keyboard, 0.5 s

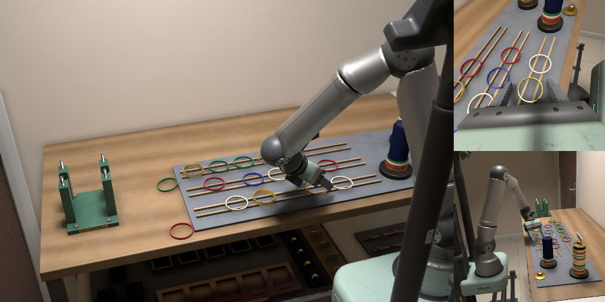R 224 808 1131, 54 71 46, 65 0 -76, 73. Camera 856, -1 53 85, 100 2 0

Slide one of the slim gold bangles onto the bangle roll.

> f15
